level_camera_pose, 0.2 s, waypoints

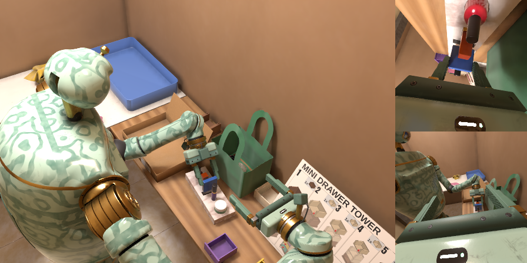R 155 797 610, -57 7 82, 82 0 57, 110. L 61 1090 878, 31 71 -63, 90 0 45, 53. Base. Camera 1180, 1 70 72, 100 -2 0
R539699403443507582582500557110 L515773469531571437590500545053 B500500500

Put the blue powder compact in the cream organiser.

L515774469531572437590500545046
